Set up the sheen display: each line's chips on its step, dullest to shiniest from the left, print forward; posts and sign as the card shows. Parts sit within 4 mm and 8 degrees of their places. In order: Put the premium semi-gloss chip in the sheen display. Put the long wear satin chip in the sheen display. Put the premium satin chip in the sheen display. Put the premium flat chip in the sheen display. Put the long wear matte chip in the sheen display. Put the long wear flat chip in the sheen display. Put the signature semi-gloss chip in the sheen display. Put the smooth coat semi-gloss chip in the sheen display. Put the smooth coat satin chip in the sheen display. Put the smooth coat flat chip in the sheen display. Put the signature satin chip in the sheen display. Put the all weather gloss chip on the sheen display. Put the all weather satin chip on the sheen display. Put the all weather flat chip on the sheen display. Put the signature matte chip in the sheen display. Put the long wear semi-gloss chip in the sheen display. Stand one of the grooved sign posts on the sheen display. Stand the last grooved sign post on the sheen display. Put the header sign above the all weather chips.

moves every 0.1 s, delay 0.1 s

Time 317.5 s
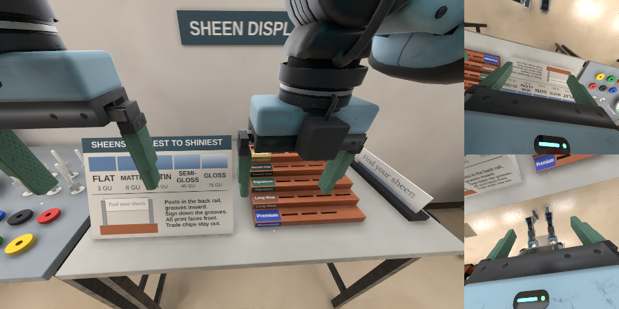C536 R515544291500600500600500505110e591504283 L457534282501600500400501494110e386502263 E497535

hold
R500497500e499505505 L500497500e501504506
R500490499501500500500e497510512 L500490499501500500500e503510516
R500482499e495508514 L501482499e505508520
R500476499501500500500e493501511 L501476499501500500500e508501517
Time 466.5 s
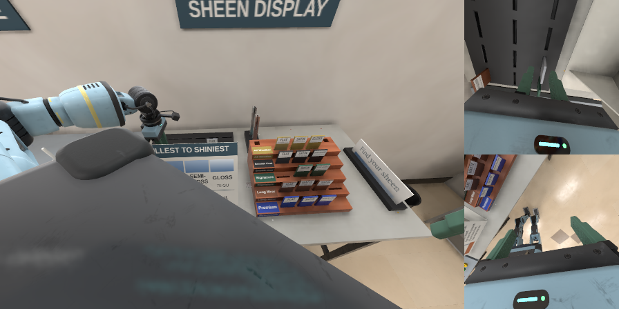C548 R587565261500600500584500445110e626530200 L422617369500600500502500400031e370548311 E533547

B480525512
B485520509
B491512506
hold
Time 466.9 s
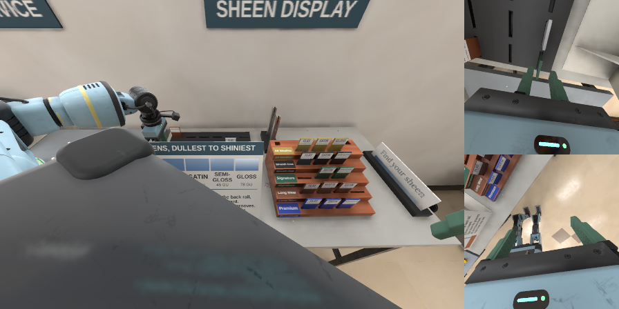C548 R587564261500600500583500445110e628530200 L422617369500600500502500400031e373548311 E534547

hold
hold
hold
hold
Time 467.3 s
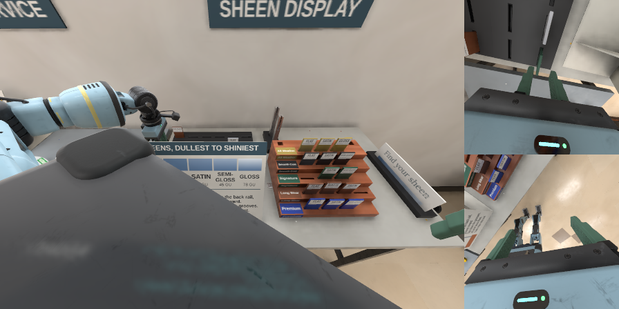C548 R587564261500600500583500445110e628530200 L422617369500600500502500400031e373548311 E534547

hold
hold
hold
L500509502
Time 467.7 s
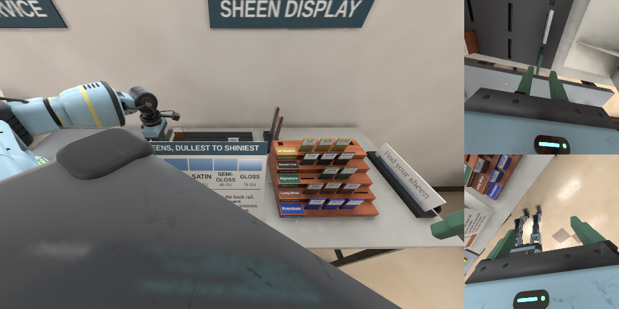C548 R587564261500600500583500445110e629530200 L422617369500600500502500400031e374548311 E534547

L499520503
L499525503
L500525503
L501519502500500500500
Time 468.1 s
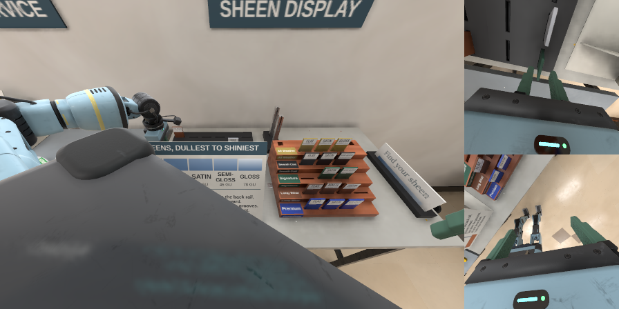C548 R587564261500600500584500445110e629530200 L422622370500600500502500400031e375548313 E533547

L500513500
L500508499
L500504500500500500469
hold
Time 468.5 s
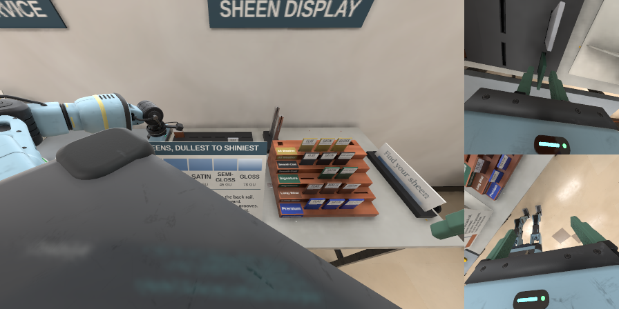C548 R587564261500600500584500445110e629530200 L422630371500600500502500400031e376549315 E533547

L500501500
hold
L500498500
L500488500
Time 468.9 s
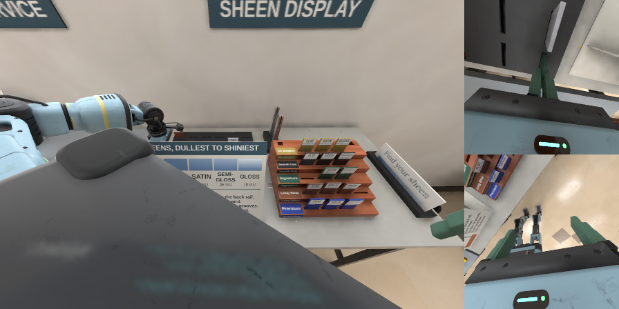C548 R587564261500600500584500445110e629530200 L422631371500600500502500400005e376549315 E533547

L501474500
L503458500
L507447499
L515443497
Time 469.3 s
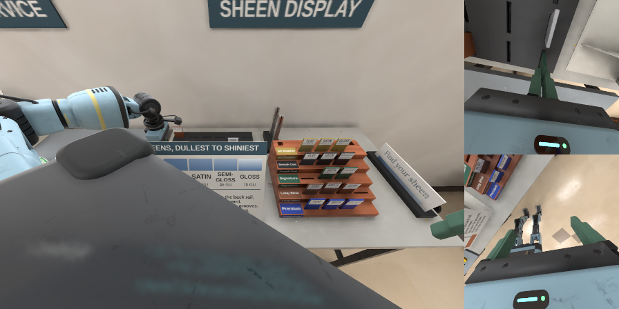C548 R587564261500600500584500445110e629530200 L423620371500600500502500400005e375548313 E533547

L524445495
L534451493
L543457491
L550466488
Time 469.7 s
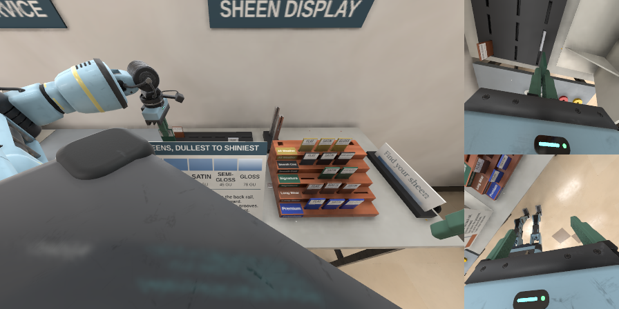C548 R587564261500600500584500445110e629530200 L432596369500600500502500400005e377546316 E533547

L555474487e528487528
L558483486e533485529
L559489487500499500500e536486528
L561495486
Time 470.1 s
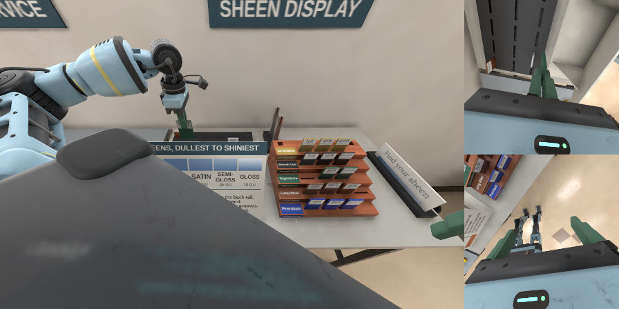C548 R587564261500600500583500445110e629530200 L452585364500600500502500400005e389541328 E533547

L561499486
L561503485
L560504486
L560505486e552493517
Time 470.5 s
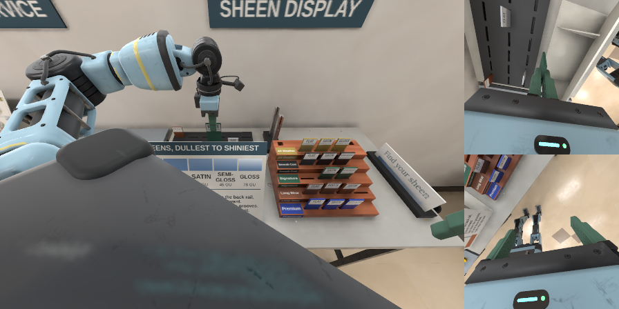C548 R587564261500600500584500445110e629530200 L479583358499600500503500400005e409537339 E533547

L561505486e555493513
L560505486e557496509
L560505486e557498505
L560506486e558499501
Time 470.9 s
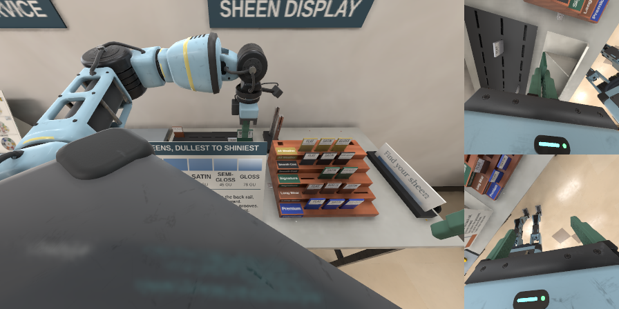C548 R587564261500600500584500445110e629530200 L509585351499600499503500400005e433534345 E533547

L560505486
L561505486
L560506487
L561507487501500499500
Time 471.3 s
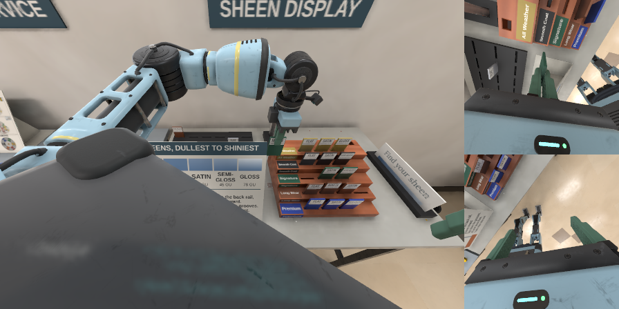C548 R587564261500600500584500445110e629530200 L535588345499600499503499400005e459534344 E533547

L559510487
L552519488
L543528491
L528532495
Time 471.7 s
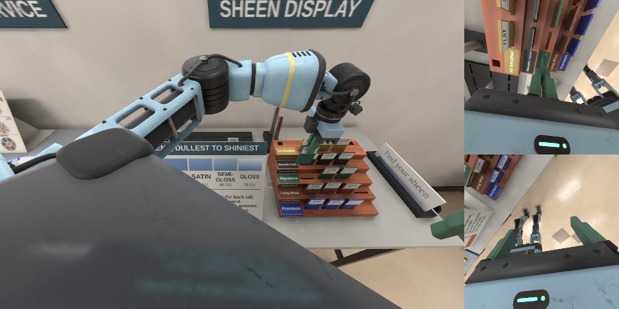C548 R587564261500600500584500445110e629530200 L561593339499600499503499400005e484538335 E533547

L515532498
L506526500
L501517501
L500508501
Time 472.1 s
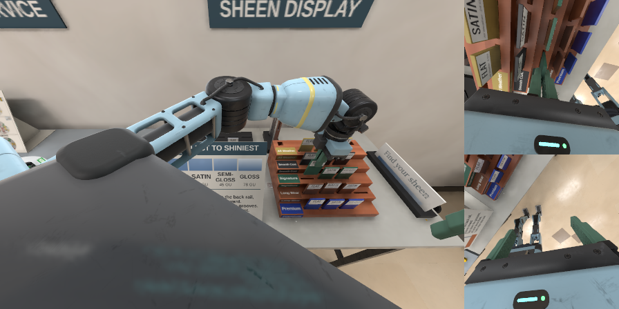C548 R587564261500600500584500445110e629530200 L569606337500600499503499400005e493546329 E533547

hold
hold
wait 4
L501500500
hold
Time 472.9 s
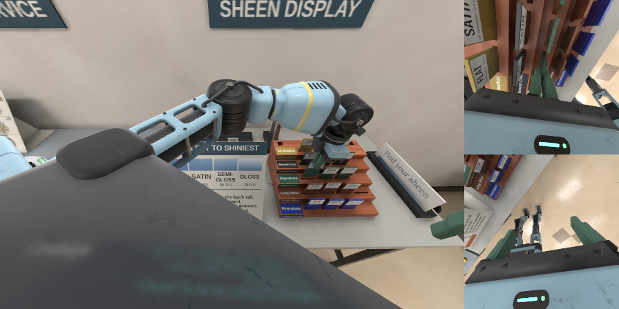C548 R587564261500600500584500445110e629530200 L569608337500600500503500400005e493547329 E533547

hold
hold
L499501499
L498503499
L498505498
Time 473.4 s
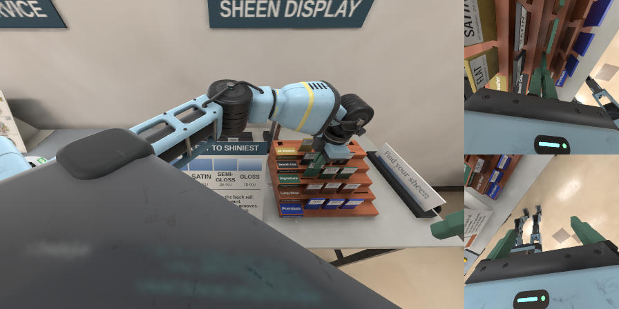C548 R587564261500600500584500445110e629530200 L569608337500600500503500400005e493547329 E533547

L498505498
L499503499
L500503500
L500504500
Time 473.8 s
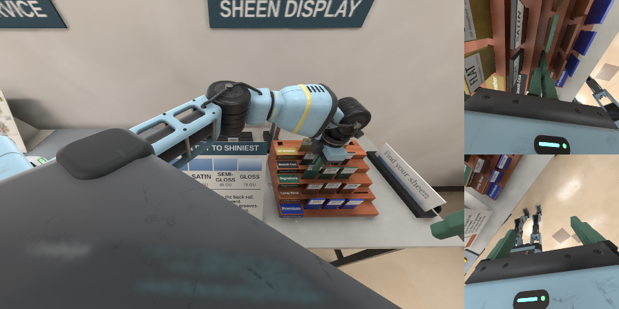C548 R587564261500600500584500445110e629530200 L569610336500600500503500400005e493548330 E533547

L500505500
L500505500
L500505500
L500505500
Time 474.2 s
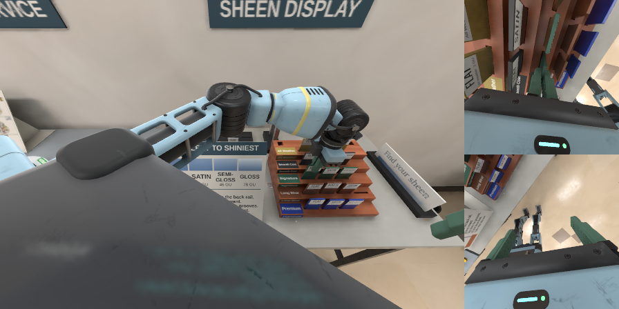C548 R587564261500600500584500445110e629530200 L569612336500600500503500400005e493549329 E533547

L500505500
L500505500
L500505500
L500505500
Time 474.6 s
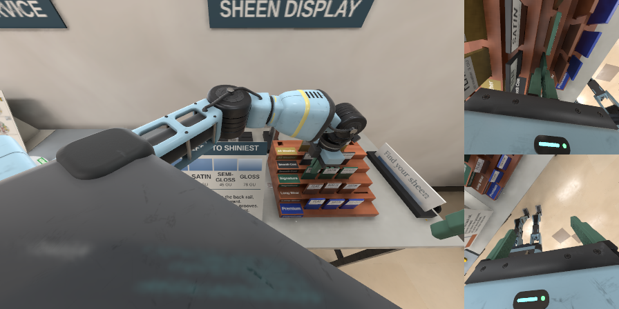C548 R587564261500600500584500445110e629530200 L569614337500600500503500400005e493550329 E533547

L500505500
hold
hold
L500501499500500500523
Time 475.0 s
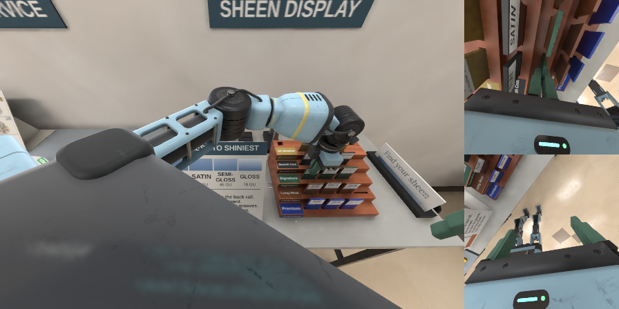C548 R587564261500600500584500445110e629530200 L569616337500600500503500400005e493551329 E533547

hold
hold
hold
L500495501
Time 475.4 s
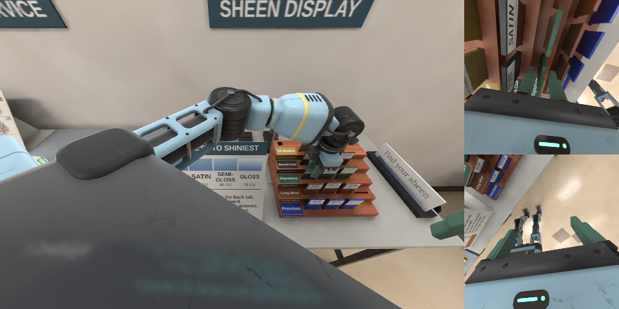C548 R587564261500600500584500445110e629530200 L569616336500600500503500400028e493551329 E533547

L500484500
L497471502
L488459507
L475458514
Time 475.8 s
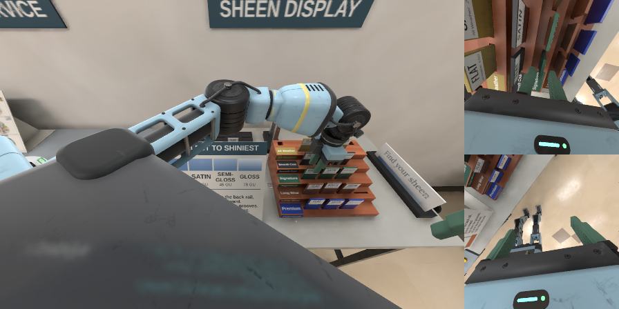C548 R587564261500600500584500445110e629530200 L567607337500600500503500400028e492547330 E533547

L459474522
L447492529
L442503531e445497524
L442507531e445499519
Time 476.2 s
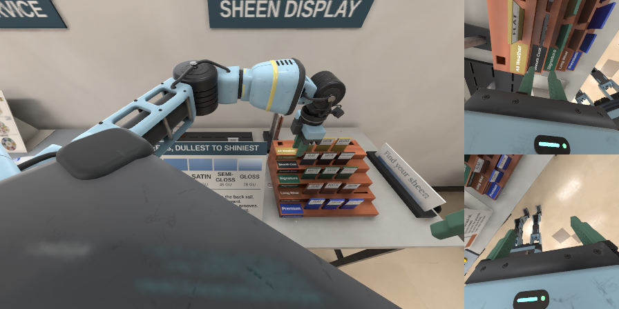C548 R587565261500600500584500445110e629530200 L549598347500600500503500400028e475541340 E533547

L443509530e447502514
L443509530
L443508531
L443508531500501501503
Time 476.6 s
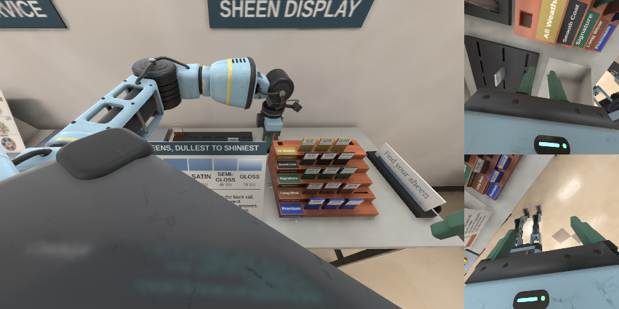C548 R587564261500600500584500445110e629530200 L524601360500600500503500400028e451541346 E533547

L443509530
L444508530
L444508531
L443508531
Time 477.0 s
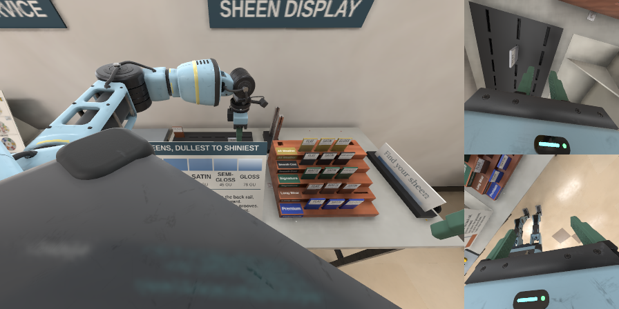C548 R587564261500600500584500445110e629530200 L499605374500600500502500400031e430543346 E533547

L444508531e465501491
L444508531e469500490
L444508531
L444508530
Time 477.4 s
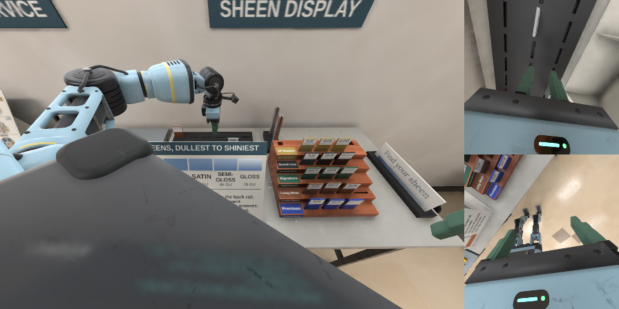C548 R587564261500600500584500445110e629530200 L474608387500600500502500400031e414545342 E533547

L443508531
L443507531
L443508531
L445508530500500500503
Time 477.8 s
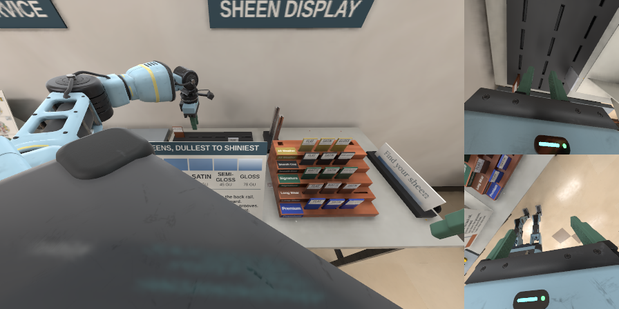C548 R587565261500600500584500445110e629530200 L449612401500600500502500400031e405547339 E533547

L446507530
L452508527
L461512522
L473516515
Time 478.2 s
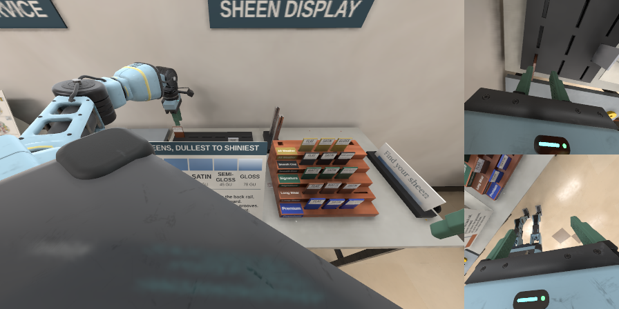C548 R587564261500600500584500445110e629530200 L428615412501600500502500400034e406550339 E533547

L487517508
L497513504
L500507501
hold
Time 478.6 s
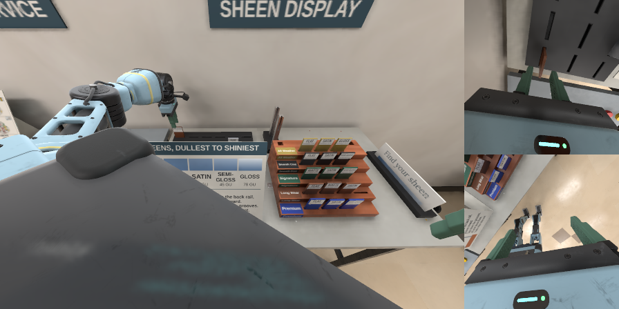C548 R587565261500600500584500445110e629530200 L421622416501600500502500400034e411553340 E533547

hold
hold
L503510500500500501500
L505519500
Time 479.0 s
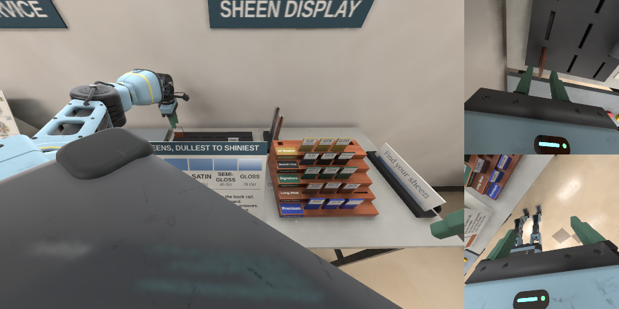C548 R587564261500600500584500445110e629530200 L421622416500600500502500400034e411554341 E533547

L504520500
L501515500
L500509500
L500505500500500500466
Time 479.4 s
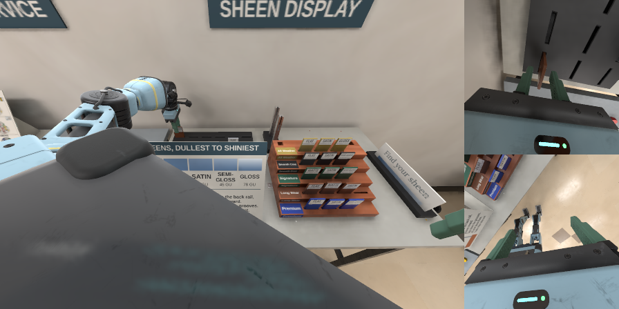C548 R587565261500600500584500445110e629530200 L422630416500600500502500400034e413557341 E533547

hold
hold
hold
hold
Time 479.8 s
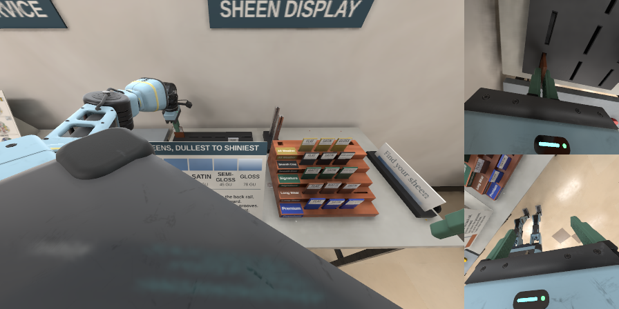C548 R587565261500600500584500445110e629530200 L422631416500600500502500400006e414558341 E533547

hold
L500497500
L500486500
L501473498
L508462491e479476494
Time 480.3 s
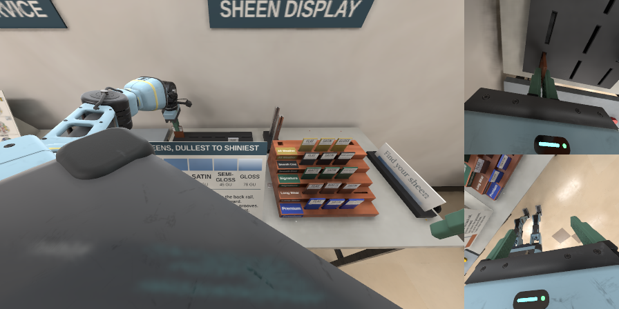C548 R587565261500600500584500445110e629530200 L422628416499600500502500400005e413557341 E533547

L515456483
L524458474
L531464466499501500500
L535468461
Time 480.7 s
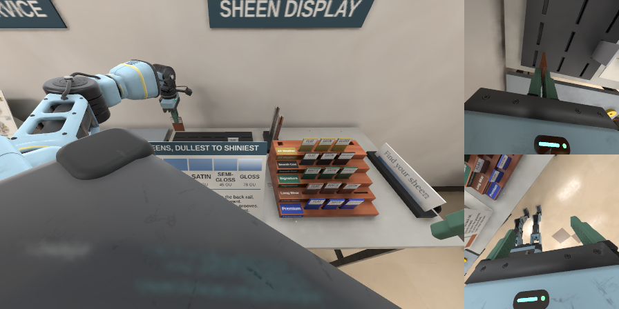C548 R587564261500600500584500445110e629530200 L427613411499600501502501400005e402547337 E533547

L537468459
L539467458499501499500
L540467458
L539467458499501500500
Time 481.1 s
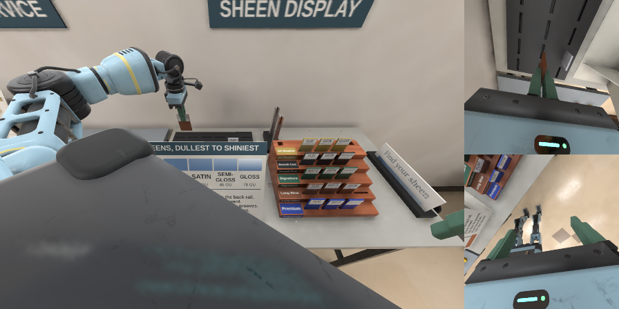C548 R587564261500600500584500445110e629530200 L444596391499600501500501400005e395543332 E533547

L539467458e506488503
L539467458499501500500e510486505
L539467458e514486507
L540467457499501500500e518485509
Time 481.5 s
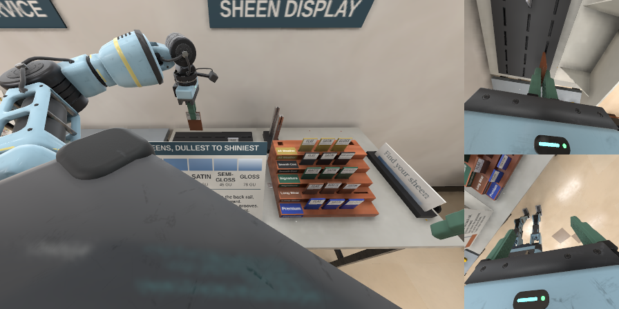C548 R587564261500600500584500445110e629530200 L461582374499600501499501400005e397538333 E533547

L539468458e522484510
L539467458499501500500e526481510
L540466458
L540470458499501500500
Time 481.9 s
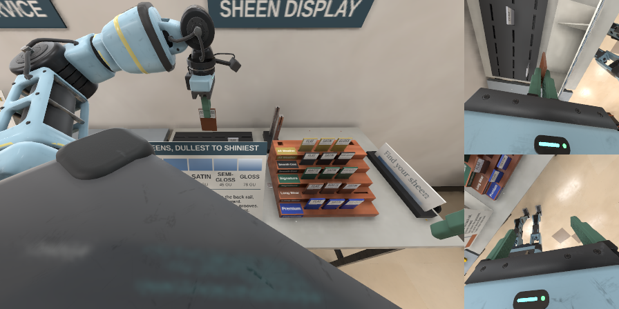C548 R587564261500600500584500445110e629530200 L478567355499600501498501400005e406531337 E533547

L541472456
L541478455500501500500
L542486454500502500500e544477503
L539504457e541484502
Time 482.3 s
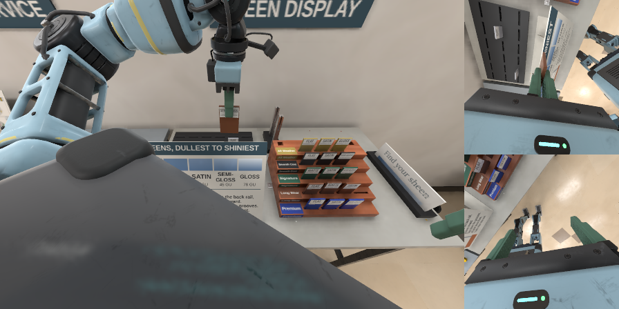C548 R587564261500600500584500445110e629530200 L495555336499600501496500400005e422522341 E533547

L534524463
L523535475
L512537487
L504533494
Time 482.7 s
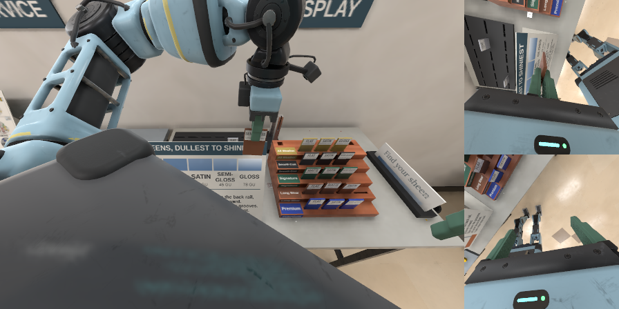C548 R587564261500600500584500445110e628530200 L510563320498600501495501400005e438519342 E533547

L501524498
L500513500500501500500
L500505500
L500501500
